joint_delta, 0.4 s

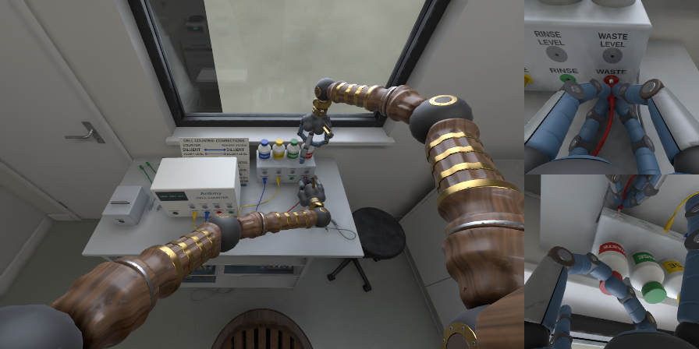R joints 25 89 -112 56 103 -70 -36, 873 -233 1056, 1 3 -100, 43 90 4, 0, tips 0 -13 161, 126 0 172, 0 2 150, -122 0 174. L joints -16 44 -81 52 -25 -67 -119, 774 -232 874, 91 1 -41, 30 -68 67, 10, tips 0 15 178, 14 -1 178, 0 -14 178, -15 0 178. Torso joints 504. Base. Head 0 50. Camera 110 -3 1744, 64 0 -77, 0 -100 0

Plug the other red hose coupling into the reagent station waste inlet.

R492491498483500501490500t500511493i495500503m500496501r505500503 L494508505481505514501490t500491495i486501492m500514492r514500492 T499 B500500500
